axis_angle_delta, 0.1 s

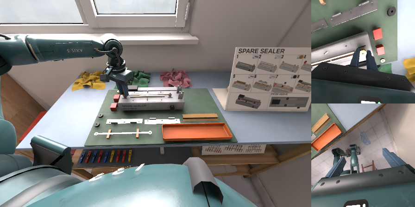R 337 -341 305, 0 1 -100, 0 -100 -1, 110. L 455 298 96, 0 0 -100, 20 98 0, 19. Base. Head 18 45. Camera 107 25 438, 67 22 -71, 31 -95 0

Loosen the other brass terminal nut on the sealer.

right position: 0.0 0.0 0.0
left rotation: 0.00 0.00 1.00 17.2; gripper: 0.0
base: 0.0 0.0 0.0
head: -0.1 -0.1
